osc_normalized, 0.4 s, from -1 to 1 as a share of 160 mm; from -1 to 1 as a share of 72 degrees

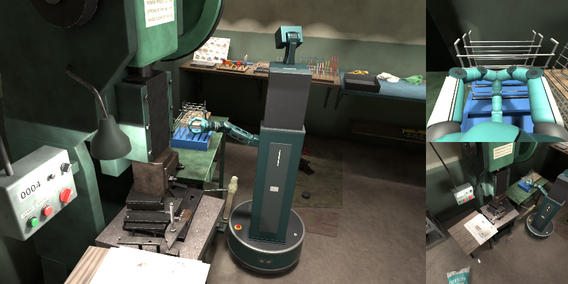R 37 563 933, 8 99 -9, 86 -11 -49, 1, tips 0 -8 136, 7 4 137, -9 5 136. Base. Camera -1667 165 1754, 87 12 -47, 15 -99 3

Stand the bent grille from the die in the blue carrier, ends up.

[-0.002, -0.002, -0.001, 0.000, 0.000, 0.000, 0.76, 0.000, -0.049, 0.010, 0.050, 0.032, 0.010, -0.038, 0.025, 0.014, 0.000, 0.000, 0.000]
